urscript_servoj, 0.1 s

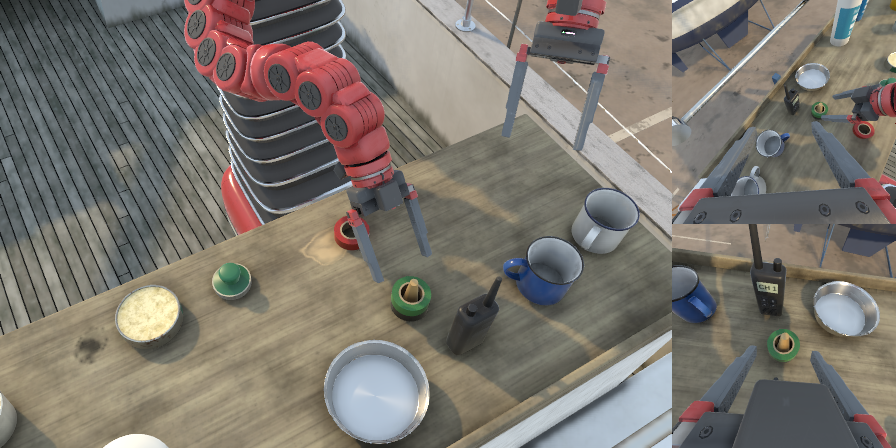R joints -17 5 22 27 31 -27 25, 677 -142 84, 64 3 -77, 5 -100 0, 80. L joints -16 16 27 24 73 -33 159, 698 43 291, 50 -47 -73, -76 -64 -11, 80. Torso joints 737. Camera 1039 -456 839, -51 28 -81, 48 88 0
servoj([-0.2895, 0.0844, 0.3790, 0.4693, 0.5360, -0.4677, 0.4281]) # right
rq_move(2) # right
servoj([-0.2864, 0.2709, 0.4689, 0.4218, 1.2660, -0.5731, 2.7721]) # left
rq_move(0) # left
set_torso([0.737])

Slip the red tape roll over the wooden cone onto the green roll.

servoj([-0.1275, 0.0520, 0.3654, 0.5574, 0.5775, -0.5383, 0.4933]) # right
